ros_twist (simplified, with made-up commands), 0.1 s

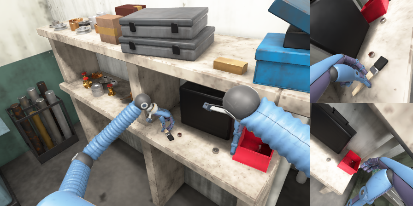R 632 -42 295, 0 0 -100, 100 0 0, 116, tips 15 -27 139, 23 111 142, 6 111 142, -11 111 137. L 732 438 15, 1 0 -100, -86 50 -1, 18, tips 15 -25 144, 24 -59 143, 6 -57 143, -9 -32 71. Camera 98 -236 816, 54 63 -55, 71 -70 -10

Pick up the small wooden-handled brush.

right_twist: {linear: {x: 0.000, y: 0.000, z: 0.000}, angular: {x: 0.00, y: 0.00, z: 0.00}}
right_gripper: {position: 0.116}
right_thumb: {thumb_x: 0.000, thumb_y: 0.000, thumb_z: 0.000}
right_index: {index_x: 0.000, index_y: 0.000, index_z: 0.000}
right_middle: {middle_x: 0.000, middle_y: 0.000, middle_z: 0.000}
right_ring: {ring_x: 0.000, ring_y: 0.000, ring_z: 0.000}
left_twist: {linear: {x: 0.002, y: 0.006, z: -0.008}, angular: {x: 0.00, y: 0.00, z: 0.00}}
left_gripper: {position: 0.003}
left_thumb: {thumb_x: 0.010, thumb_y: -0.079, thumb_z: 0.000}
left_index: {index_x: -0.007, index_y: 0.032, index_z: -0.017}
left_middle: {middle_x: 0.000, middle_y: 0.034, middle_z: -0.015}
left_ring: {ring_x: 0.000, ring_y: 0.006, ring_z: -0.016}
